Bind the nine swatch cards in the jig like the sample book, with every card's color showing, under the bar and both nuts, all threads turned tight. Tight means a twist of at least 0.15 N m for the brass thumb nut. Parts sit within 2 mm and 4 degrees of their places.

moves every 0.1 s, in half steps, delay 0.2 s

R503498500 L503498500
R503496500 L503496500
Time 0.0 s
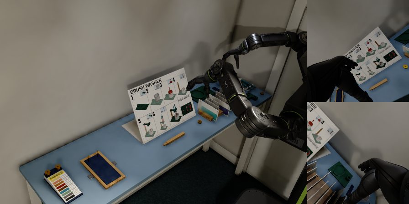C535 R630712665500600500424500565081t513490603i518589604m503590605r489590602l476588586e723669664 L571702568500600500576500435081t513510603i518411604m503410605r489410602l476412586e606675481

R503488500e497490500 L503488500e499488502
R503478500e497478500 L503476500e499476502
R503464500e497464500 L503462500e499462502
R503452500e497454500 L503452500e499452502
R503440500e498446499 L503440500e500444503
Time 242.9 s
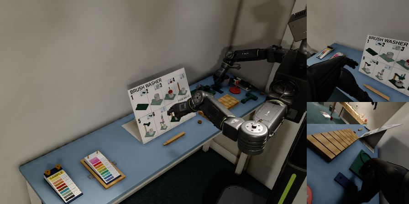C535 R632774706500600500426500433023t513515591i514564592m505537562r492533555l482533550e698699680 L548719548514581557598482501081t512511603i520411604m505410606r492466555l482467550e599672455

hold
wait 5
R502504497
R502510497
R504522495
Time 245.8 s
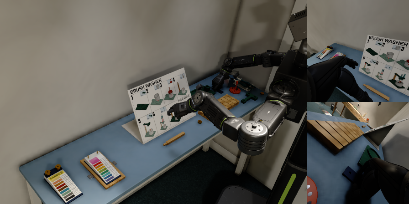C535 R632786705500600500427500432015t514519591i514558592m505537562r492533555l482533550e692705677 L548719548514581557598482501081t512511603i520411604m505410606r492466555l482467550e599672455

R501500498t500499499i500499499
Rt500502498i500497498m500500499r500501499l501500499
Rt500505498i500495497m500500497r500500498l501500498
R503500500i501495498r500500497
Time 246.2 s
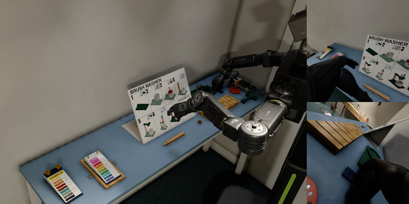C535 R632786705500600500427500432014t514519591i515555592m505537562r492533555l482533550e692705677 L548719548514581557598482501081t512511603i520411604m505410606r492466555l482467550e599672455

Rt501506499i501494498m500500497l501500498
R503502500m500500497r500500498l500500498
Rr500500498
R501502498m500500497r500500498l500500498
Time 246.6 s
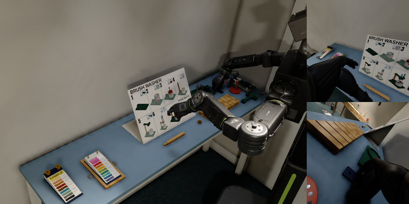C535 R632786705500600500427500432012t514521590i515555591m505537559r492533553l483533548e691706677 L548719548514581557598482501081t512511603i520411604m505410606r492466555l482467550e599672455

hold
Rm500500498r500500498l500501498
Rt500505498m500500498r500500498
hold
Rm500501498r500501498l500501498
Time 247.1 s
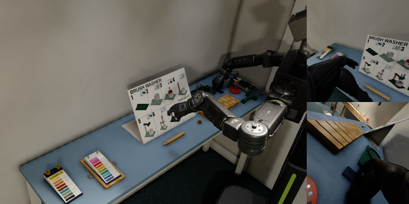C535 R632786705500600500427500432012t515521591i515556591m505537556r492533551l482533546e691706677 L548719548514581557598482501081t512511603i520411604m505410606r492466555l482467550e599672455

hold
R501498498
R503496500
R503490500r500501500
R503482500
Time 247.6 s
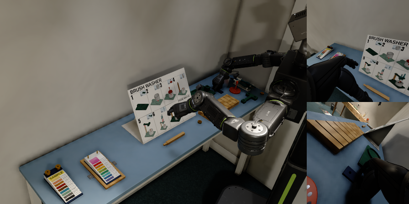C535 R632786705500600500427500432013t514521591i514556592m505538553r492534548l482535543e691706677 L548719548514581557598482501081t512511603i520411604m505410606r492466555l482467550e599672455

R500468493
R499452484
R495434466r499501499
R491422441
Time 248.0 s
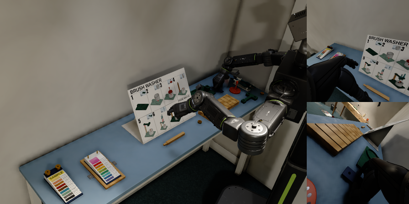C535 R632783704500600500427500432013t514521591i514556592m505538553r492535548l482535543e693704678 L548719548514581557598482501081t512511603i520411604m505410606r492466555l482467550e599672455

R487414410
R482410384
R480414373
R480420376
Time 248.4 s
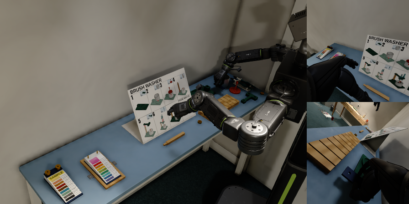C535 R630771694500600501426501432013t514521591i514555592m505538553r491536547l482535543e703696681 L548719548514581557598482501081t512511603i520411604m505410606r492466555l482467550e599672455

R483434395
R487450423
R493470452
hold
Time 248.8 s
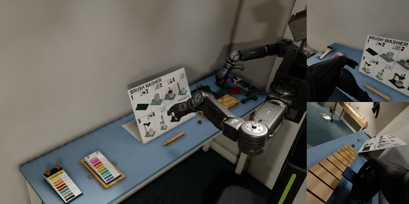C535 R627758675500600501426501432013t514521591i514555592m505538553r491536547l482535543e711689682 L548719548514581557598482501081t512511603i520411604m505410606r492466555l482467550e599672455

R500494490
hold
hold
hold
R501496498 L501494498
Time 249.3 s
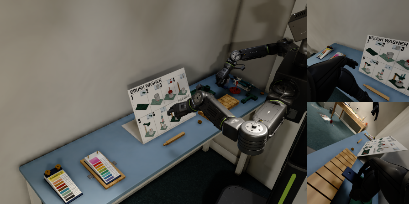C535 R626755671500600500427500432013t514521591i514555592m505538553r491536547l482535543e711687682 L548719548514581557598482501081t512511603i520411604m505410606r492466555l482467550e599672455

R501482498e497482500 L501482498e499482502
R501462498e497464500 L501462498e499464502
R503444500e500448500 L503446500e499450502
R503436500e500444500 L503436500e499446502
R503438500e500444500 L503438500e499446502
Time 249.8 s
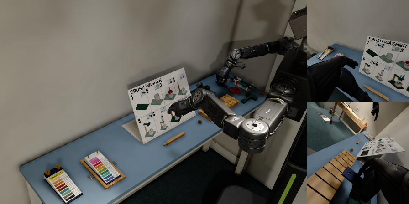C535 R626751671500600500427500432013t514521591i514555592m505538553r491536547l482535543e711685682 L548715548514581557598482502081t512511603i520411604m505410606r492466555l482467550e599670455

R501446498e497448500 L501444498e499446502
R501460498e496454499 L501460498e498450503
hold
hold
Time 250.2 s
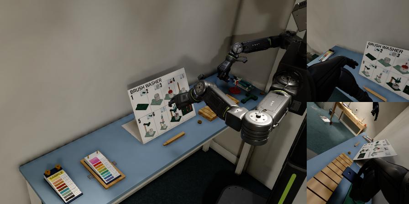C535 R626742671500600500427500432013t514521591i514555592m505538553r491536547l482535543e712675682 L548706548514581557598482502081t512511603i520411604m505410606r492466555l482467550e599661455

hold
hold
B500501500
B501504500
B503510500
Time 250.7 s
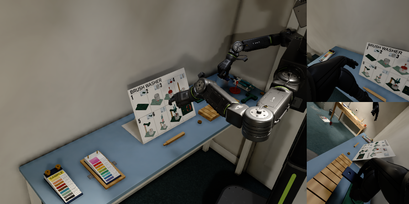C535 R626740671500600500427500432013t514521591i514555592m505538553r491536547l482535543e711672682 L548703548514581557598482501081t512511603i520411604m505410606r492466555l482467550e599657455

B504517500
B505524500
B507530500
B509535500
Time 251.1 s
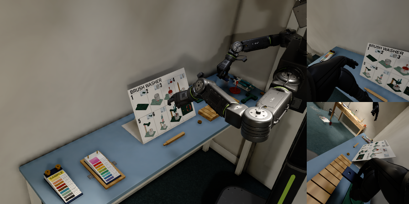C535 R624740668500600500426500432013t514521591i514555592m505538553r491536547l482535543e709672679 L546703546514581557598482502081t512511603i520411604m505410606r492466555l482467550e596657452

B510540500
B511546500
B512551500
B513555501
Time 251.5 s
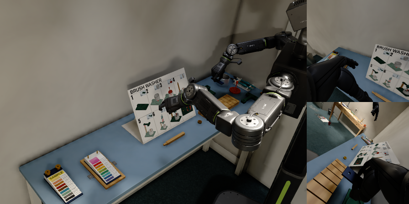C535 R615740659500600500427500432013t514521591i514555592m505538553r491536547l482535543e698672669 L537703536514581557598482502081t512511603i520411604m505410606r492466555l482467550e586657442

B514558501
B515561500
B515564500
B516567500
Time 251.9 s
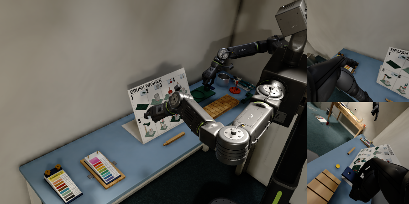C535 R599740642500600500427500432013t514521591i514555592m505538553r491536547l482535543e681672652 L521703520514581557598482502081t512511603i520411604m505410606r492466555l482467550e570657424

B516569500
B517570500
B517570501
B517570501
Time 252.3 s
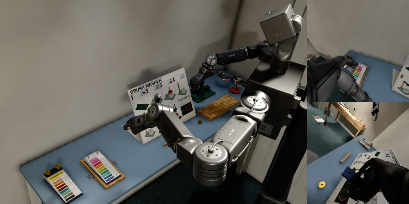C535 R577740619500600500427500432013t514521591i514555592m505538553r491536547l482535543e661672631 L498703496514581557598482502081t512511603i520411604m505410606r492466555l482467550e549657403

B517569500
B516568500
B516567500
B515564500
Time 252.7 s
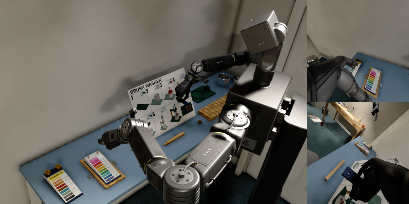C535 R557740599500600500427500432013t514521591i514555592m505538553r491536547l482535543e640672609 L479703476514581557598482502081t512511603i520411604m505410606r492466555l482467550e528657381

B515561500
B514558501
B513554500
B512549500
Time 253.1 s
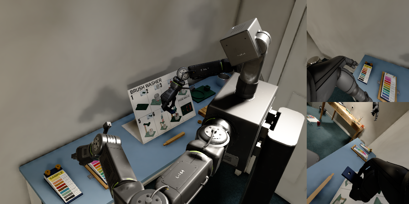C535 R535740576500600501427500432013t514521591i514555592m505538553r491536547l482535543e620672588 L457703453514581557598482502081t512511603i520411604m505410606r492466555l482467550e509657361

B511545500
B509540500
B508534500
B507528500
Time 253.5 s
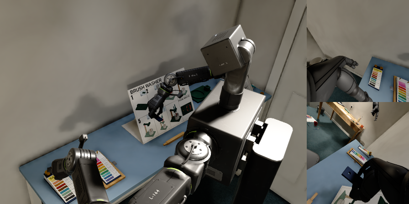C535 R519740560500600501427500432013t514521591i514555592m505538553r491536547l482535543e605672572 L442703437514581557598482502081t512511603i520411604m505410606r492466555l482467550e493657345

B505522500
B504516500
B502510500
hold
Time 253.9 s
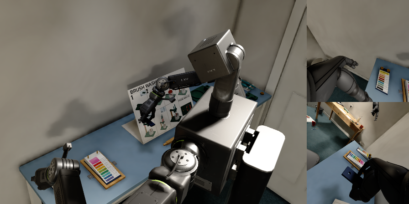C535 R510740551500600501427500432013t514521591i514555592m505538553r491536547l482535543e596672563 L433703427514581557598482502081t512511603i520411604m505410606r492466555l482467550e484657335

hold
hold
hold
hold
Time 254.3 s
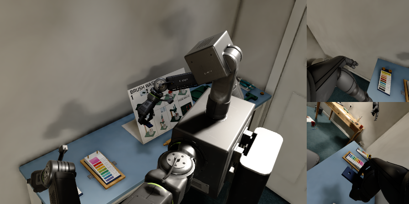C535 R509740549500600500427500432013t514521591i514555592m505538553r491536547l482535543e594672561 L431703425514581557598482502081t512511603i520411604m505410606r492466555l482467550e482657333

hold
hold
hold
hold
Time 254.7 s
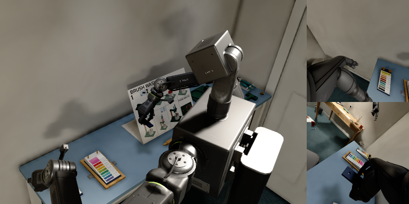C535 R509740549500600500427500432013t514521591i514555592m505538553r491536547l482535543e594672561 L431703426514581557598482502081t512511603i520411604m505410606r492466555l482467550e482657333

R501498498
R489498492497502500500
R460496477492508504500
R417492458482516507500e439514505
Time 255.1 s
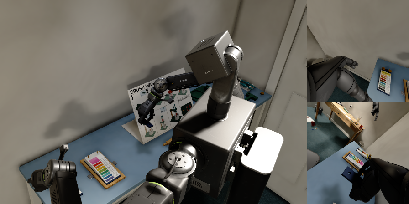C535 R509740549500600500427500432013t514521591i514555592m505538553r491536547l482535543e594672561 L431703426514581557598482502081t512511603i520411604m505410606r492466555l482467550e482657333

R379484442474528511500e410504507
R357480438469538514500e392490507
R352478444467546518500e388476504
R355480457466552522500e391466499
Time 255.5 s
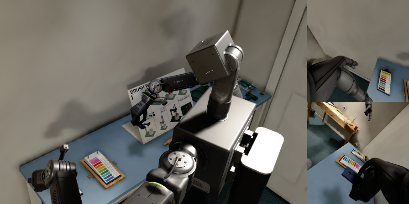C535 R498739543497600492422492438012t514521591i514555592m505538553r491536547l482535543e586674561 L431703426514581557598482502081t512511603i520411604m505410606r492466555l482467550e482657333

R367484471469556524500e400468493
R384494486474556525500e420486487
R399502495476556525500e436518482
R411512499481554526500
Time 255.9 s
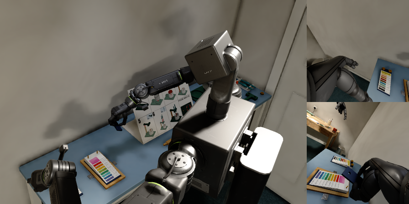C535 R472736534481595475410473465012t514521591i514555592m505538553r491536547l482535543e567669561 L431703426514581557598482502081t512511603i520411604m505410606r492466555l482467550e483657333

R427520501485548524500
R447520501488538519500e490584473
R466516502492528514500e499576474
R483512502496518509500t499505497e503552482
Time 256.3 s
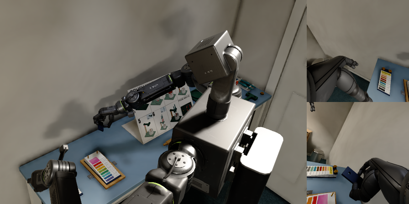C535 R455736533461588473409458497012t514521591i514555592m505538553r491536547l482535543e559675558 L431703426514581557598482502081t512511603i520411604m505410606r492466555l482467550e483657333

R493506502498510506500
hold
hold
hold
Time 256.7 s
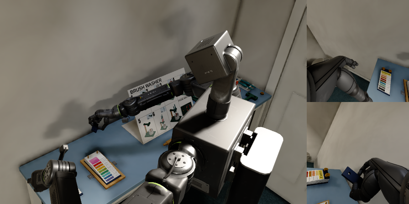C535 R450739533453584475412453509012t514522591i514556592m505538553r491536547l482535543e559684555 L431703426514581557598482502081t512511603i520411604m505410606r492466555l482467550e483657333

hold
R498502499501504498500
R487510500502512494500
R470522500506526485500e448486486
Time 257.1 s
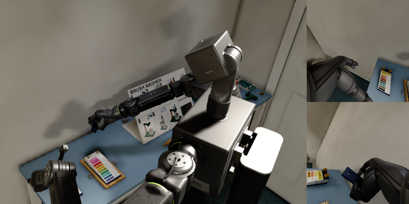C535 R450739533451584475413452511012t514522591i514556592m505538553r491536547l482535543e559685555 L431703426514581557598482502081t512511603i520411604m505410606r492466555l482467550e483657333

R456540499509544474500
R451560499511560461500e395490454
R462580491510574450500e381504432
R483592480507580440500
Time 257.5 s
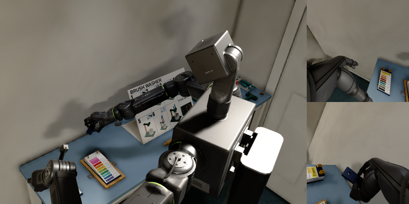C535 R444744534456589485411460524012t514522591i514556592m505538553r491536547l482535543e552683553 L431703426514581557598482502081t512511603i520411604m505410606r492466555l482467550e483657333

R512592464499578437500
R536576455496568442500e417512418
R542550457495548456500
R533524472496528475500
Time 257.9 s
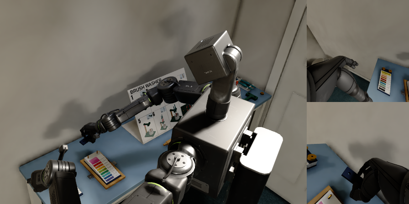C535 R441757532480598500419483557012t514522591i514556592m505538553r491536547l482535543e534685541 L431703426514581557598482502081t512511603i520411604m505410606r492466555l482467550e483657333

hold
hold
R503500500500502497500
hold
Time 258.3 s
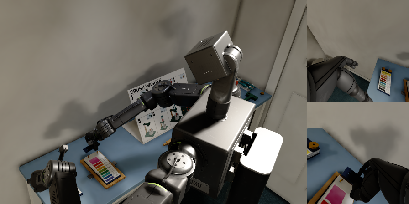C535 R447764526499600500432499573012t514522591i514556592m505538553r491536547l482535543e527686534 L431703426514581557598482502081t512511603i520411604m505410606r492466555l482467550e483657333

hold
hold
R503498502
R496498509
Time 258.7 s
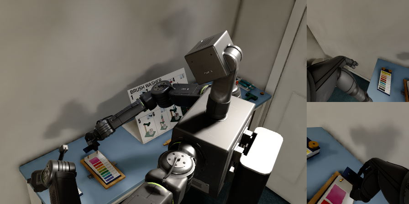C535 R447764526500600500433500574012t514522591i514556592m505538553r491536547l482535543e527686533 L431703426514581557598482502081t512511603i520411604m505410606r492466555l482467550e483657333

R490500517
R481506526
R478514529
R478522526
R484526521
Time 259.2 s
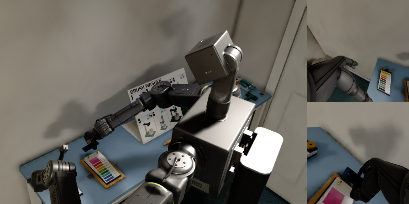C535 R445764528501600500433500574012t514522591i514556592m505538553r491536547l482535543e526686532 L431703426514581557598482502081t512511603i520411604m505410606r492466555l482467550e483657333

R492524511
R499518504
hold
R504504501
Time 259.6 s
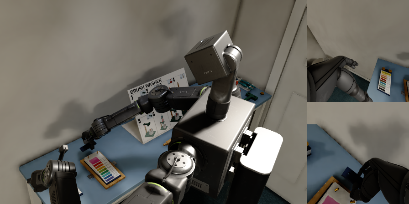C535 R442769532501600500433501574012t514522591i514556592m505538553r491536547l482535543e524689527 L431703426514581557598482502081t512511603i520411604m505410606r492466555l482467550e483657333

hold
hold
hold
hold
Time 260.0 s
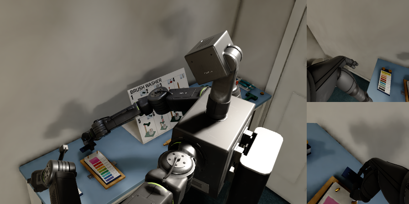C535 R442770532500600500432500574012t514522591i514556592m505538553r491536547l482535543e524690526 L431703426514581557598482502081t512511603i520411604m505410606r492466555l482467550e483657333

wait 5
R504498501
hold
hold
R503498502500498500500
hold
hold
hold
R507498498
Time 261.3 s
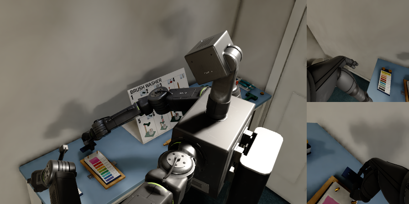C535 R442770532500600500432500573012t514522591i514556592m505538553r491536547l482535543e524690527 L431703426514581557598482502081t512511603i520411604m505410606r492466555l482467550e483657333

R510500493499502502500
R518502486496502502500
R526506482493502502500
R528508479490502503500e514498518
R528508479490502503500
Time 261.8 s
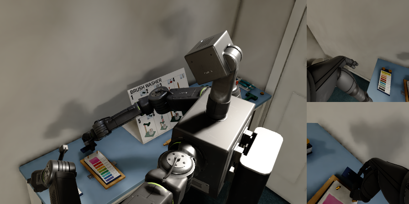C535 R443770531500600499432500574012t514522591i514556592m505538553r491536547l482535543e525690528 L431703426514581557598482502081t512511603i520411604m505410606r492466555l482467550e483657333

R523508482492502501500
R518508486
R510508493
R505506496
